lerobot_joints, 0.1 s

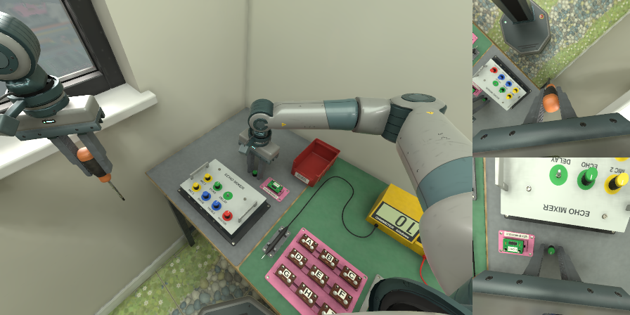R joints 75 38 -92 106 -105 82 -55, 569 -179 15, 0 0 -100, 82 57 0, 34. L joints 101 50 -87 125 -78 95 -103, 483 229 257, 0 0 -100, -1 100 0, 29. Torso joints 707. Base. Head -12 49. Camera 132 -16 629, 64 -14 -75, -21 -98 0
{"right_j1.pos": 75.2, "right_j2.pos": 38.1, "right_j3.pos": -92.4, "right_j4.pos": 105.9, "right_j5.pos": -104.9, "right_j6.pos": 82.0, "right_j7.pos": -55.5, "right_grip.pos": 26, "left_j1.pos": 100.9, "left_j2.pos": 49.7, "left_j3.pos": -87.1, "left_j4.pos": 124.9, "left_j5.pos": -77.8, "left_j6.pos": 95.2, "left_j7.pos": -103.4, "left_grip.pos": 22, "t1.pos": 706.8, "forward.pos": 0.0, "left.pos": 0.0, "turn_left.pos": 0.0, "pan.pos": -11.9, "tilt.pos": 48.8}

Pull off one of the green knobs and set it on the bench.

{"right_j1.pos": 75.6, "right_j2.pos": 38.3, "right_j3.pos": -92.3, "right_j4.pos": 106.2, "right_j5.pos": -104.6, "right_j6.pos": 82.3, "right_j7.pos": -55.4, "right_grip.pos": 26, "left_j1.pos": 100.9, "left_j2.pos": 49.7, "left_j3.pos": -87.1, "left_j4.pos": 124.9, "left_j5.pos": -77.8, "left_j6.pos": 95.2, "left_j7.pos": -103.4, "left_grip.pos": 0, "t1.pos": 706.8, "forward.pos": 0.0, "left.pos": 0.1, "turn_left.pos": 0.0, "pan.pos": -11.8, "tilt.pos": 48.7}
